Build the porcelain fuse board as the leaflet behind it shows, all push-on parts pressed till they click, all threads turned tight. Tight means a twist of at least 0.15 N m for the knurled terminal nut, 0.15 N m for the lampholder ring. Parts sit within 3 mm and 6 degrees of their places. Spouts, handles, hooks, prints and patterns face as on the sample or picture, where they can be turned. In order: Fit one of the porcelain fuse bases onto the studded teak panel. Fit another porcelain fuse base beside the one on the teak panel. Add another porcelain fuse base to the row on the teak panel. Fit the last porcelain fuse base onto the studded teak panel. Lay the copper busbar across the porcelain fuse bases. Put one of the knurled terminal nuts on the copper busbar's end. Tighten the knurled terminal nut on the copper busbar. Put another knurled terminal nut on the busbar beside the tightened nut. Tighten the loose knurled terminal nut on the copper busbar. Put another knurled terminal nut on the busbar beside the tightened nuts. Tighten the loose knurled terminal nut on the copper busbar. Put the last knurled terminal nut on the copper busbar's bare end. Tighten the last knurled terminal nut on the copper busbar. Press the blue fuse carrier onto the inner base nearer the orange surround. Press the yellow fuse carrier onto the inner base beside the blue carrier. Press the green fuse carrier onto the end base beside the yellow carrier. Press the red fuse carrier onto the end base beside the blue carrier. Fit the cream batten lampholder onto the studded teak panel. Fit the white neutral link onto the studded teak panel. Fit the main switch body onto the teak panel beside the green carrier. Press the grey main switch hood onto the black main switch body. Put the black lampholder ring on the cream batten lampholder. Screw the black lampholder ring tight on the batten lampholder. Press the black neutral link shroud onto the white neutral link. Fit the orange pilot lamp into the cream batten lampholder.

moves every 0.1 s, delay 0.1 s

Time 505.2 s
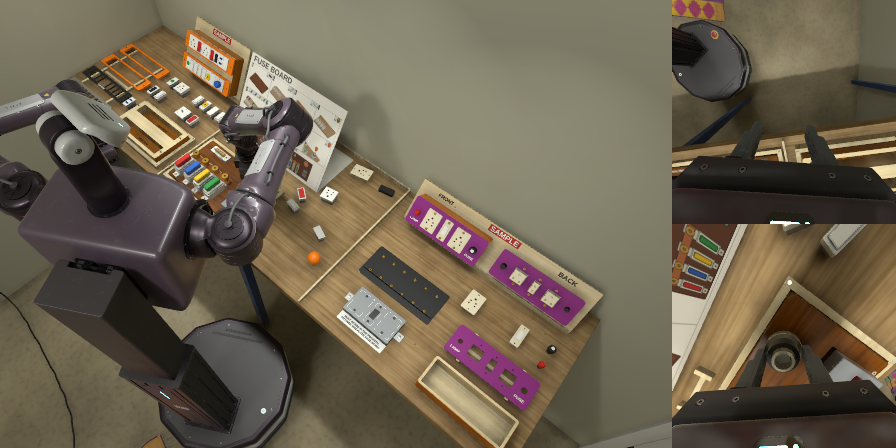C558 R434807486501600500496500400049e473693440 L328787484500600500444500583058e278698434

hold
R500500499500500500460
R500500499500500500460
R501499498500500500460
hold
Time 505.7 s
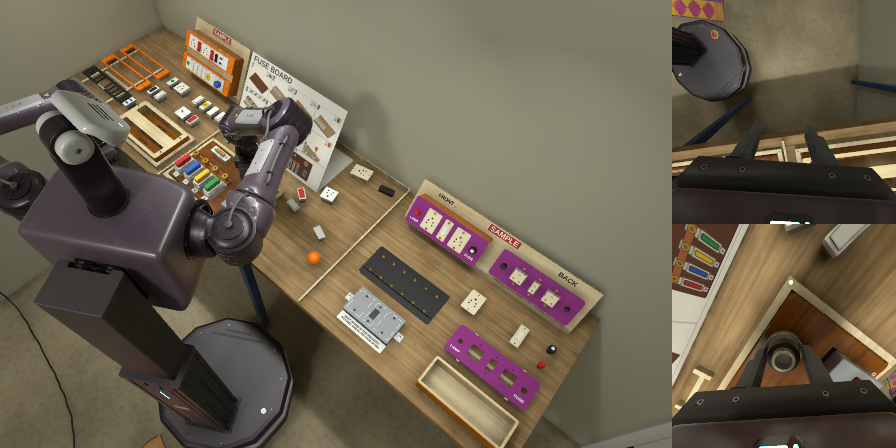C558 R434807486501600500496500400043e473693440 L328787484500600500444500583058e278698434

R501499498500500500460
R501499498500500500490
R501499498500500500490
R501499498500500500490
R501500498500504500500
R501502497500512500500e504513500
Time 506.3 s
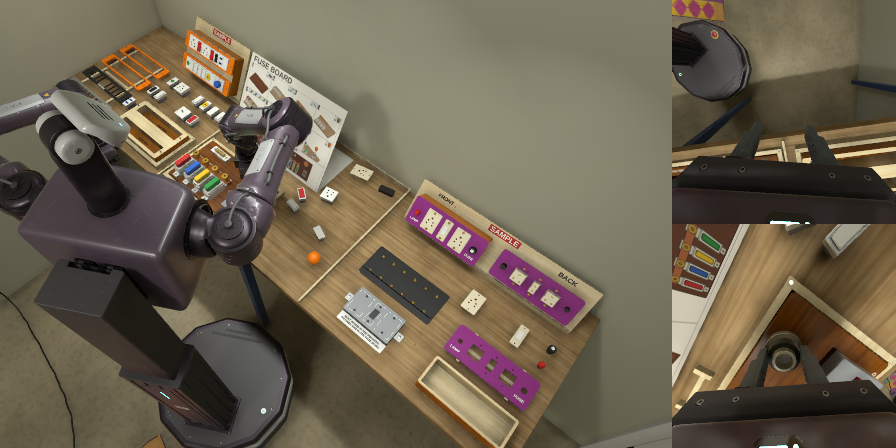C558 R434807486501600500496500400042e473693440 L328787484500600500444500583058e278698434

R501503497500525500500
R501503497500539501500
R501503497500548500500
R501503497500552500500
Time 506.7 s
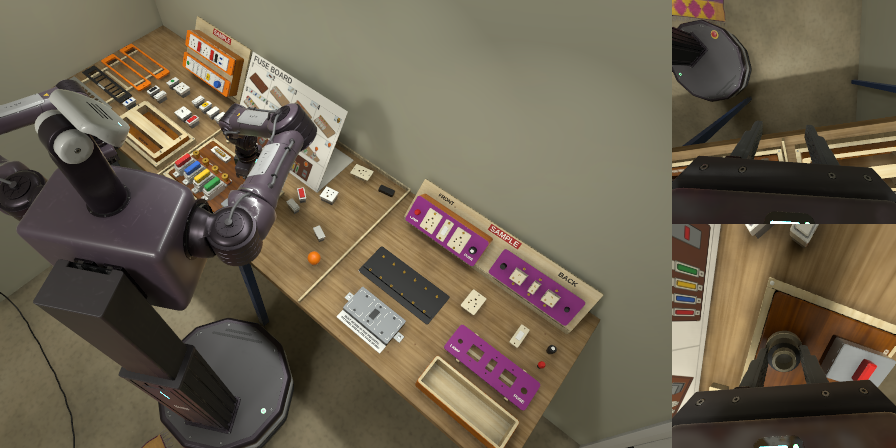C558 R433807486500600500453500412042e477699439 L328787484500600500444500583058e278698435

R501503498500552500500
R502503498500552500500
R502503498500552500500e502513498
R502503498500552500500
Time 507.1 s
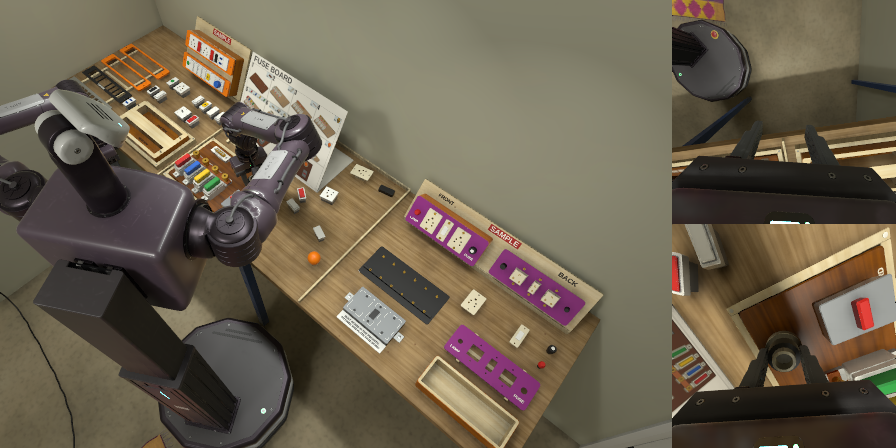C558 R433807486500600500405500470042e480705438 L328787484500600500444500583058e278698435

R502503498500553500500
R502503498500553500500
R502503498500552500500
R503502498500552499500
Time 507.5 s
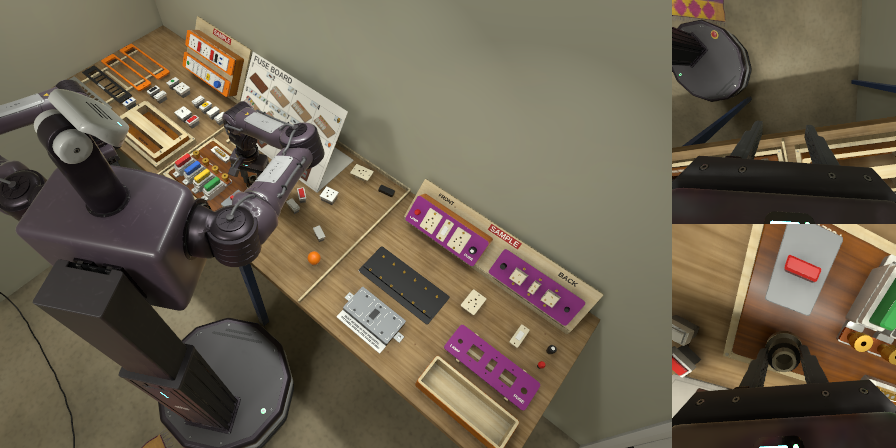C558 R433807486499600500411499546042e481711436 L328787484500600500444500583058e278698435

R503502498500553499500
R503502498500552500500e499511499
R503505497500545500500e498507500
R504511495499532500500e497507500
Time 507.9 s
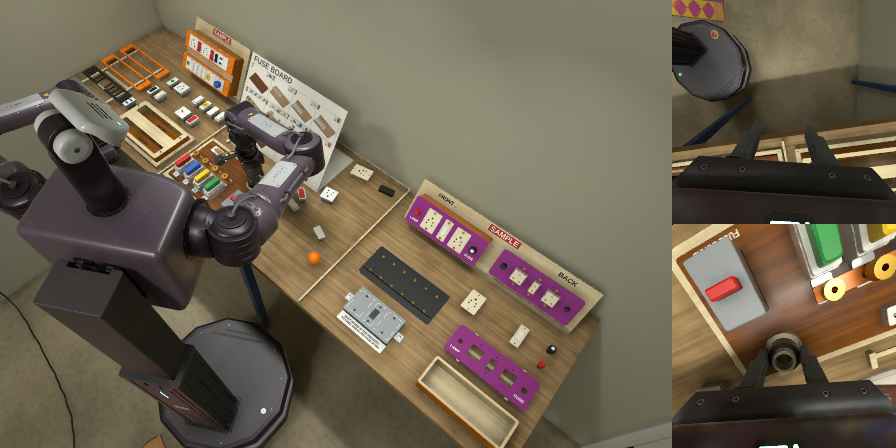C558 R433807486499600500467499595042e482715435 L328787484500600500444500583058e278698434

R504513494499527500500
R504513494499532499500
R504513494499538499500e497510499
R504513494498540500500e497506500
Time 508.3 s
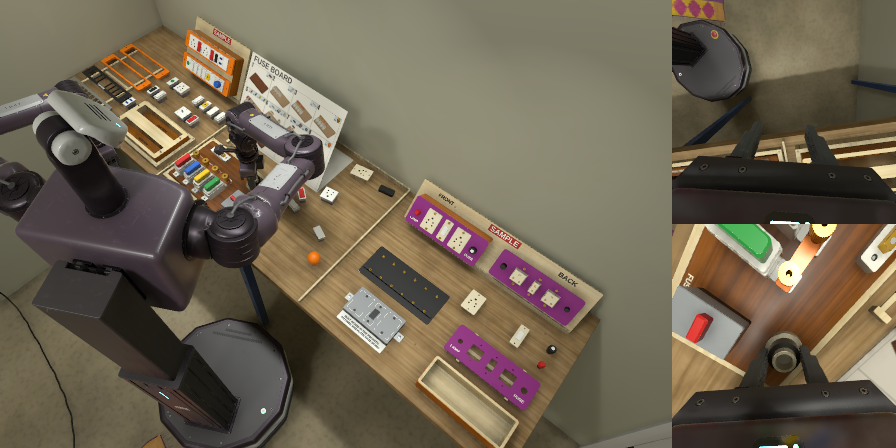C558 R433807486499600501507499600042e482716435 L328787484500600500444500583058e278698435

R504512494498541500500e497509499
R503511494499541500500e498505500
R503511494499541500500e498504500
R503511494499541500500e497506500
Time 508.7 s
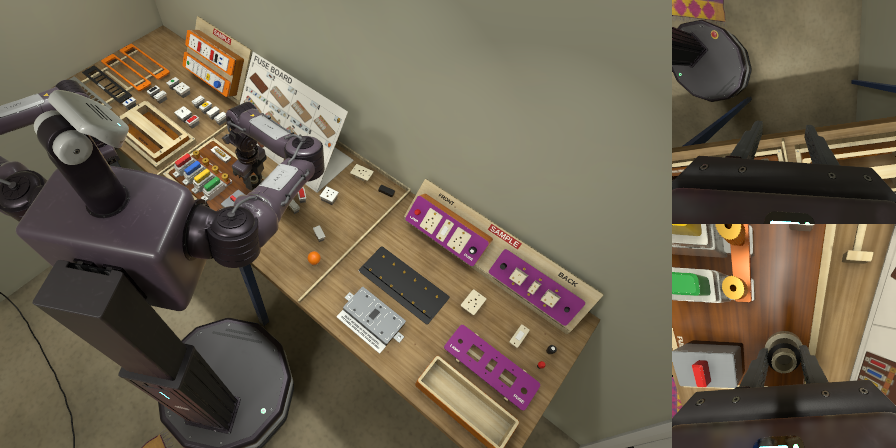C558 R433808487499600501567500574042e482717435 L328787484500600500444500583058e278698435

R503511494499541500500e498506499
R503511494499541500500e498507499
R503511494499541500500e497506500
R503511494499541500500e497505500
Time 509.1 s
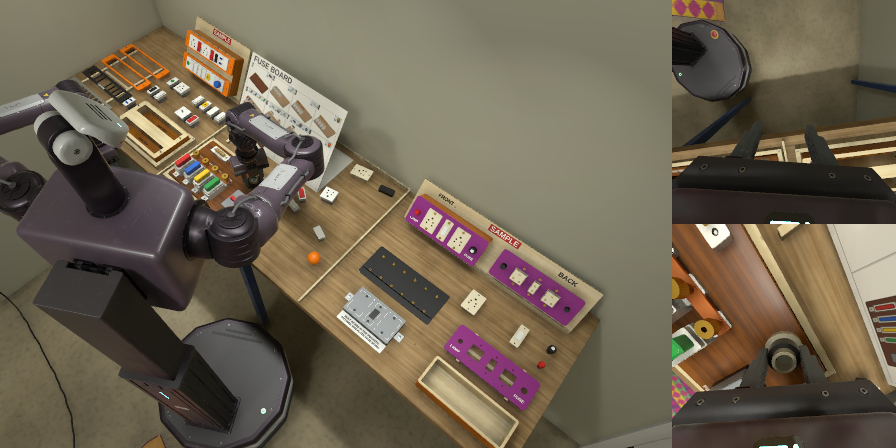C558 R433808487500600501597500523042e482717435 L328787484500600500444500583058e278698435

R503511494499532500500e499507498
R503511494499516500500e499508498
Re499505499
hold
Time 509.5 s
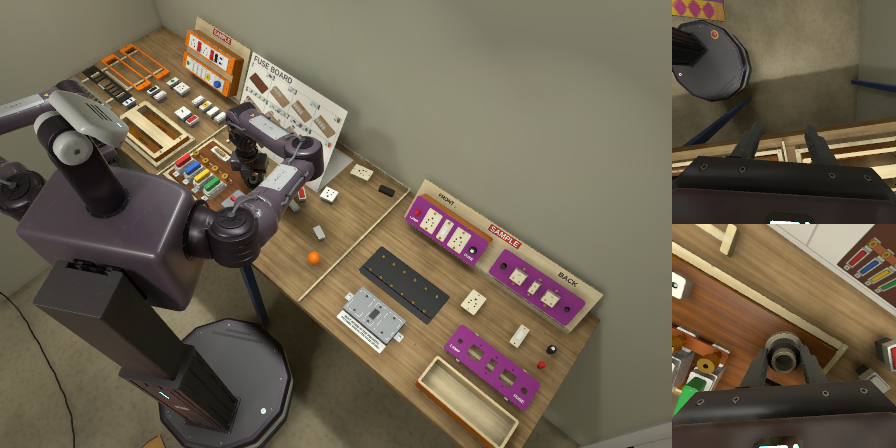C558 R433808487500600501599500488042e482717435 L328787484500600500444500583058e278698435

hold
R502506495
R502502495498501501500e497498502
R502501496e497497502
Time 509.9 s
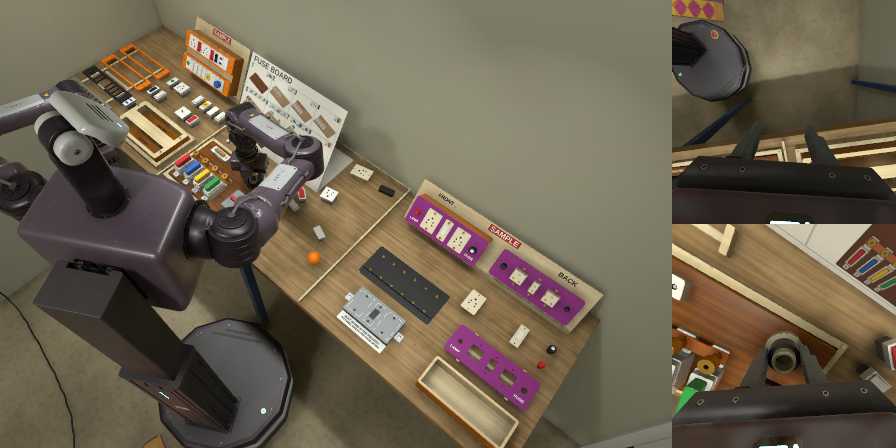C558 R433808487500600500599500487042e482717435 L328787484500600500444500583058e278698435

hold
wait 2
R501499498500500500500
hold
hold
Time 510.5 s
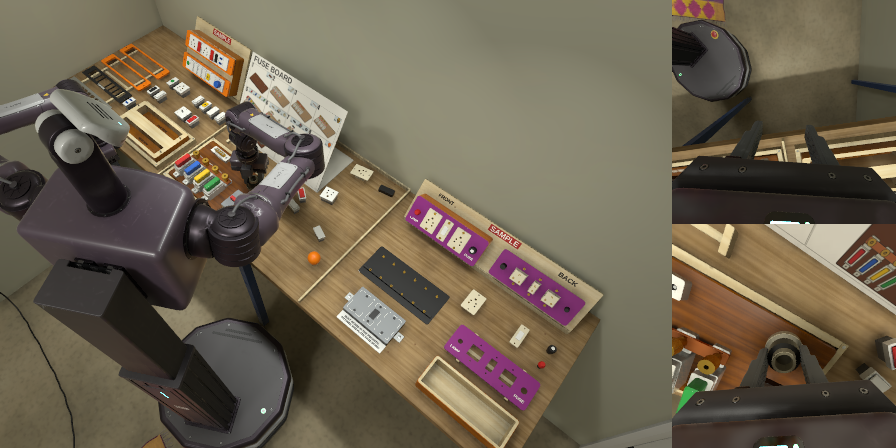C558 R433808487500600500599500487042e482716435 L328787484500600500444500583058e278698434

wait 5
R501499498500500500510
R501499498500500500507
hold
hold
hold
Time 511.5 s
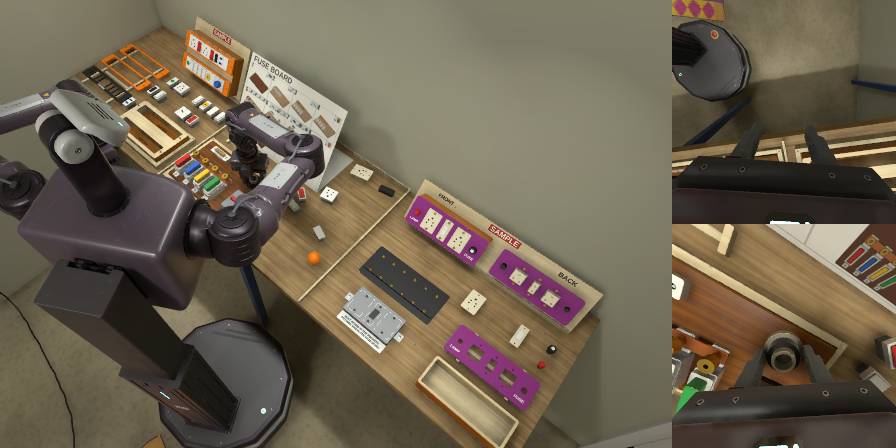C558 R433808486500600500599500487052e482716435 L328787484500600500444500583058e278698434

hold
hold
hold
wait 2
R501490497499500500500e498491503
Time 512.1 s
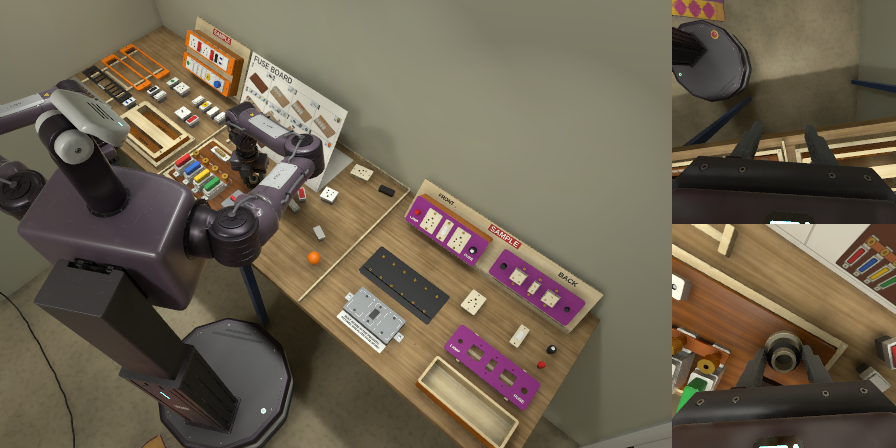C558 R433808486500600500599500487049e482716435 L328787484500600500444500583058e278698434

R504480496e503481502
R516472495501502500500e515472497
R531471491502504500500e526468490
R547480488503505500500e535475481
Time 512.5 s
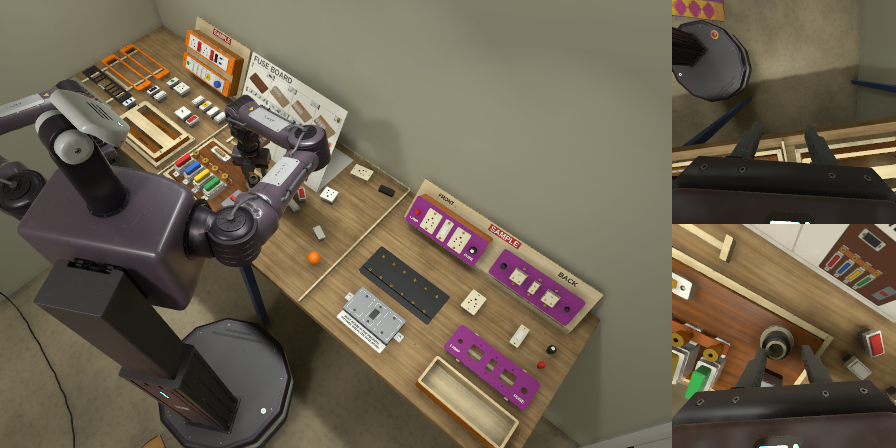C558 R440798485500600501599500484049e489705433 L328787484500600500444500583058e278698434

R559493486504506500514e541486471
R563500485504507499500
R562500485504507499500
R561499486505507499500
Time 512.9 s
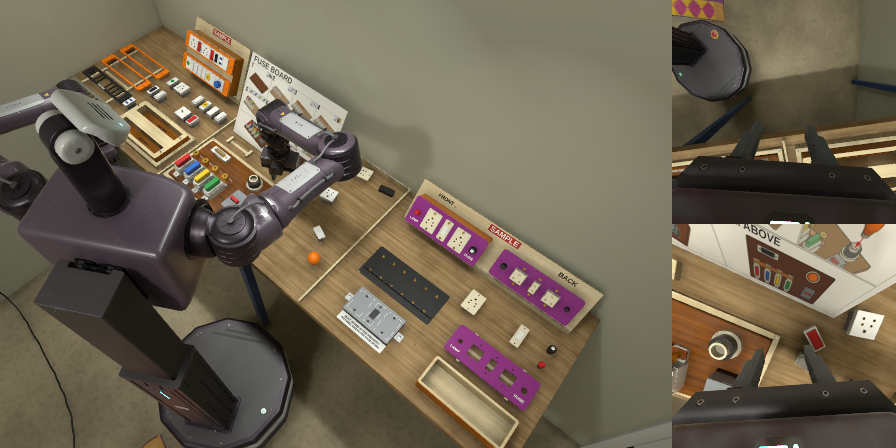C558 R466796479502600507597500474063e507701418 L329787484500600500444500583058e278698435

R561499486505507499500
R562499485505507498500e524497462
R562500486504507498500e519497464
R562499492504507498500e514500469
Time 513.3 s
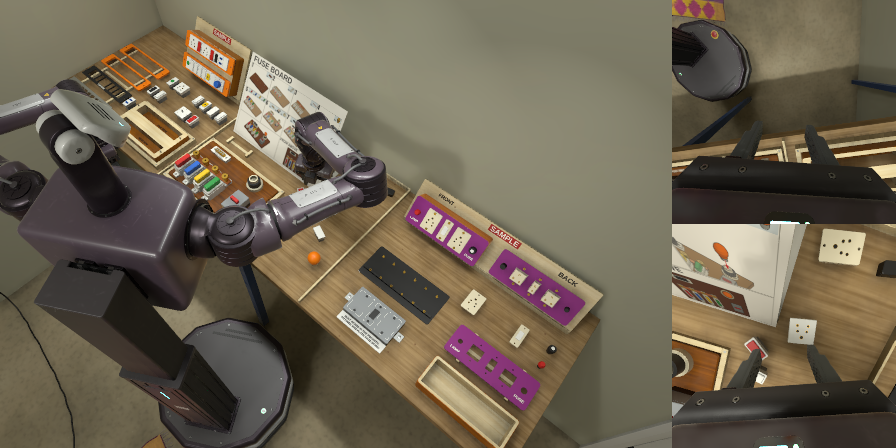C558 R493796473505599514593501464063e518700400 L329787484500600500444500583058e278698434

R563500497504507498500e509501476
R563500505504506498500e505500487
R561499511503505498500e501499499
R560498515503504498500
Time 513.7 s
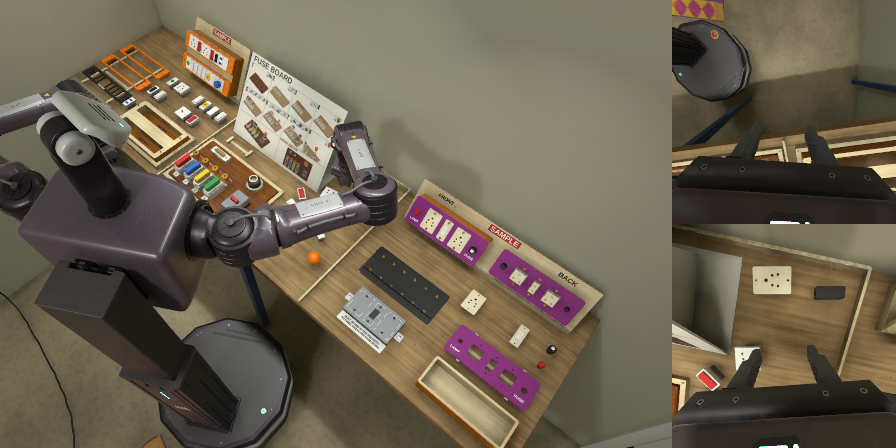C558 R521796474509598519590500456063e521700393 L329786484500600500444500583058e278698435

R559500517503504498500
R550507514502504499500
R539514511502503499500
R523519507
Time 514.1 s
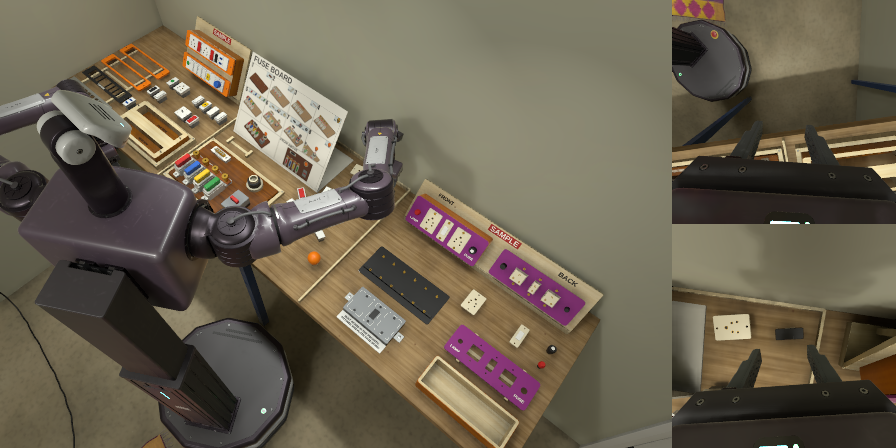C558 R543799481511597521587501451063e519703399 L329786484500600500444500583058e278698434

R508521502
R500513499
hold
R499499499
